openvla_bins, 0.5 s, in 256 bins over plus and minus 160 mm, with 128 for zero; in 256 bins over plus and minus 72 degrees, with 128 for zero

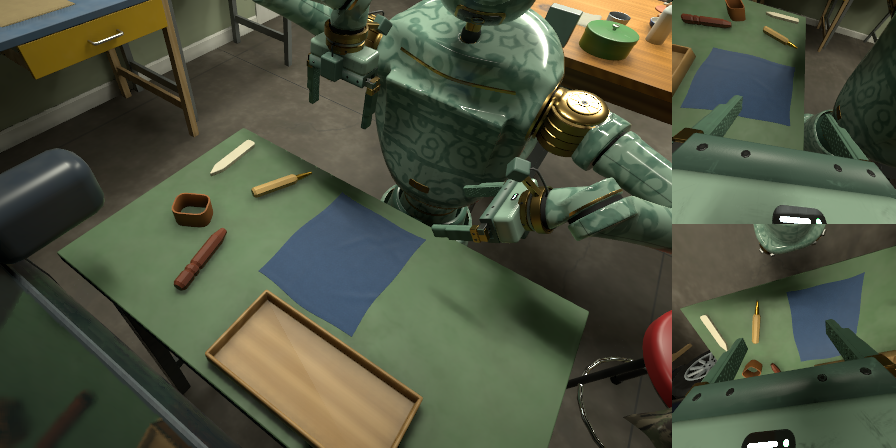R 7 -216 747, -7 64 76, 80 49 -34, 110. L 209 -24 695, -67 -2 74, 61 -59 53, 110. Base. Camera 1505, 7 -64 -76

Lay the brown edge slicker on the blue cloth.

128 128 128 128 128 128 255 160 168 129 109 143 112 255 128 128 128
